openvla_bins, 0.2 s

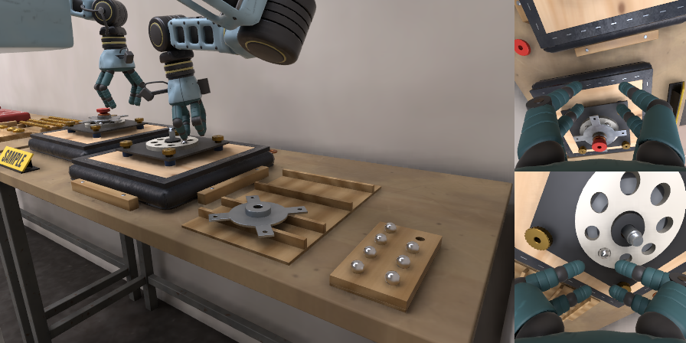R -135 -70 807, 17 94 30, -6 -29 95, 33, tips 19 -25 109, 19 24 109, -19 19 109, -19 -19 109. L -362 -188 993, 3 95 30, -75 22 -62, 49, tips 18 33 131, 19 -33 131, -19 -33 131, -19 33 131. Base. Camera 255, -3 -95 -30

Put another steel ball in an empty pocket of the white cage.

154 129 101 128 119 126 56 128 132 128 128 126 128 128 128 128 128 128 128 128 128 128 128 128 128 112 128 128 128 128 128 128 128 128 128 128 128 128 128 128 128
